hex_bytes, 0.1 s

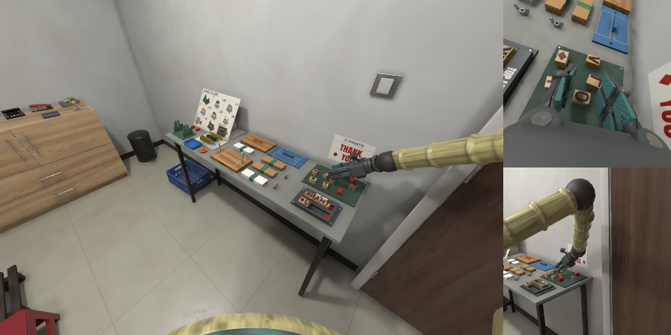R 419 576 703, -59 64 49, 64 0 77, 45. Base. Camera 641, 0 61 79, 100 0 0

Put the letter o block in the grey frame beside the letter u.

7DA80381E8008008009A1800800800
